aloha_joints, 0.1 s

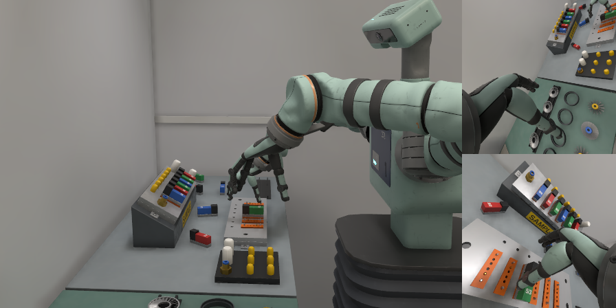R joints 61 77 -72 132 67 -91 120, 423 -254 100, 0 0 -100, 97 -24 0, 81, tips 13 -7 104, 17 86 105, 4 86 106. L joints 95 112 -77 133 121 -63 32, 371 296 298, 0 0 -100, -88 48 0, 81, tips 13 10 103, 18 -89 104, 3 -90 105. Torso joints 311. Base. Camera 366 1084 549, 7 -97 -22, -100 -7 0
[1.661, 1.957, -1.341, 2.313, 2.119, -1.101, 0.558, 1.00, 0.013, 0.010, 0.103, 0.018, -0.089, 0.104, 0.003, -0.090, 0.105, 1.071, 1.338, -1.251, 2.309, 1.164, -1.589, 2.096, 1.00, 0.013, -0.007, 0.104, 0.017, 0.086, 0.105, 0.004, 0.086, 0.106, 0.311, 0.000, 0.000, 0.000]

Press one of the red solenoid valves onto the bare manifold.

[1.661, 1.958, -1.342, 2.312, 2.120, -1.099, 0.555, 1.00, 0.013, 0.010, 0.103, 0.018, -0.089, 0.104, 0.003, -0.090, 0.105, 1.126, 1.142, -1.272, 2.165, 1.218, -1.742, 2.238, 1.00, 0.013, -0.008, 0.104, 0.017, 0.086, 0.105, 0.004, 0.086, 0.106, 0.311, 0.000, 0.000, 0.000]
